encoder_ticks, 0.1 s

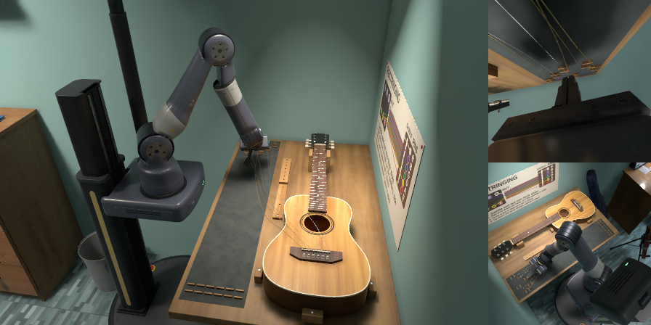R joints -27 44 114 92 44 26, 342 317 47, -5 75 -66, -99 -11 -5, 1. Torso joints 527. Base. Camera 569 -975 816, -18 82 -54, 98 19 -4
1743,2544,3348,3092,2550,2346,1,527,0,0,2048

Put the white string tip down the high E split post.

1764,2555,3222,2839,2603,2467,0,527,0,0,2048
